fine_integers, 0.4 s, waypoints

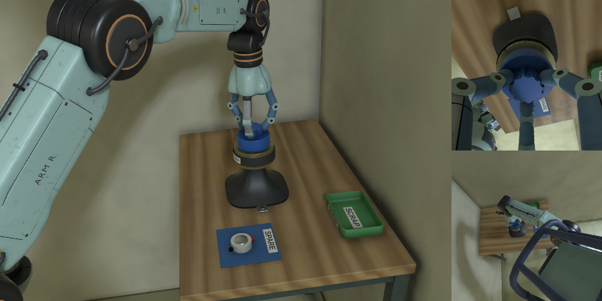R 370 471 170, 1 2 -100, 71 -71 -1, 36, tips 0 -26 147, 22 13 146, -22 12 146. Base. Camera 311 -345 584, -1 87 -50, 100 -4 -8
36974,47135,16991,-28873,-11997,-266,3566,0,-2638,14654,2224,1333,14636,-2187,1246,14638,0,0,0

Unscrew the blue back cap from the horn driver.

36981,47068,17095,-26723,-16284,-280,2066,0,-1331,14140,696,427,13852,-706,417,13940,-18,-8,0
